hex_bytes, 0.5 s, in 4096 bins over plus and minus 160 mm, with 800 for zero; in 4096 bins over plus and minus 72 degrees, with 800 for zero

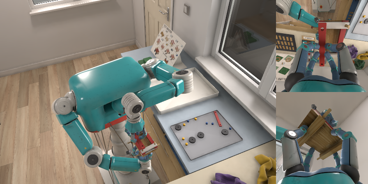R -32 900 591, 0 -100 1, 48 -1 -88, 93, tips 0 -53 123, 39 0 123, 0 53 123, -41 0 124. L -60 816 578, 0 100 -2, 28 2 96, 22, tips 0 18 122, 17 0 122, 0 -17 122, -18 0 122. Base. Camera 1203, -4 68 73, 100 6 0

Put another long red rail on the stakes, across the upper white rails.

80080080080080080060C80080080080080080080080080080080080081380F83C7FF8017F2F1080080080080C800801800800800800800800800800800
